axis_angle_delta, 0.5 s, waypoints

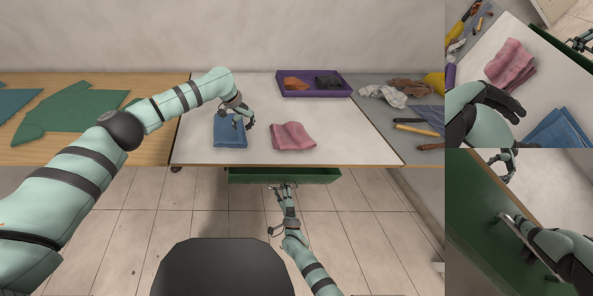R 383 -256 692, 90 -1 -43, 43 -1 90, 0, tips 55 80 67, 20 68 87, 4 71 93. L 557 -75 908, -1 11 -99, -11 99 11, 36, tips 13 -15 104, 18 -64 105, 3 -63 105. Base. Head 0 45. Camera 154 -1 1329, 58 0 -81, 0 -100 0

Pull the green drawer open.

right position: -1.2 0.1 0.0; rotation: -0.50 -0.85 -0.14 0.3; thumb: -0.1 0.0 0.0; index: -0.1 -0.3 0.1; middle: 0.0 0.0 0.0
left position: 0.0 0.0 0.0; gripper: 3.6; thumb: 0.0 0.1 0.0; index: 0.0 -0.1 0.0; middle: 0.0 0.0 0.0
base: 0.0 0.0 0.0
head: -0.1 0.0
